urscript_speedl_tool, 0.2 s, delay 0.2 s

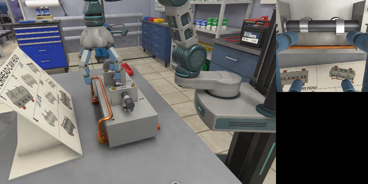R -139 223 581, 0 100 -1, -46 0 -89, 118, tips 0 -68 158, 69 0 158, 0 70 158, -70 0 158. Base. Camera 413, -1 47 88, 100 3 0

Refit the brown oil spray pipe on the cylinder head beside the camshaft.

speedl(in_tool([0.000, 0.000, 0.000, 0.00, 0.00, 0.00]), a=5)
rq_move(121)
set_thumb([0.000, 0.041, 0.000])
set_index([-0.037, 0.000, 0.000])
set_middle([0.000, -0.033, 0.000])
set_ring([0.038, 0.000, 0.000])
set_base([0.000, 0.000, 0.00])
